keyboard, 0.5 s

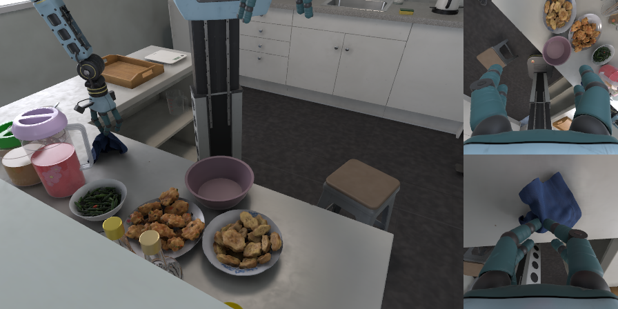R -430 568 914, 0 100 0, -84 0 55, 0, tips 19 -5 132, 19 11 132, -19 26 131, -19 -20 131. L 87 143 674, 0 100 0, -96 0 -27, 112, tips 19 66 131, 19 -66 131, -19 -66 131, -19 66 131. Camera 678, 0 60 80, 100 1 0

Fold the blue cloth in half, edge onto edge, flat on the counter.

R> d40 r19 s16 q3
